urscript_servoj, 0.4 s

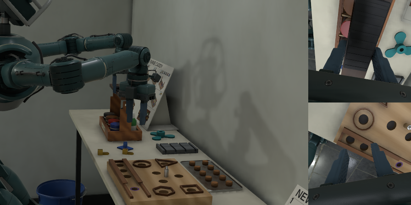R joints 106 67 -96 106 -82 96 -3, 430 -335 187, 1 0 -100, 66 -75 0, 39. L joints 95 34 -83 90 94 -100 -36, 494 149 192, -1 0 -100, 100 -6 -1, 44. Torso joints 348. Base. Camera 16 -1821 574, 30 93 -21, 95 -29 5
servoj([1.8531, 1.1706, -1.6839, 1.8464, -1.4264, 1.6739, -0.0467]) # right
rq_move(165) # right
servoj([1.6598, 0.5910, -1.4536, 1.5747, 1.6493, -1.7421, -0.6361]) # left
rq_move(152) # left
set_torso([0.348])
set_base([0.000, 0.000, 0.0000])

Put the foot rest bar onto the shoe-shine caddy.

rq_move(164) # right
servoj([1.6480, 0.5854, -1.4591, 1.5614, 1.6329, -1.7290, -0.6462]) # left
rq_move(176) # left
set_base([0.000, 0.000, 0.0001])
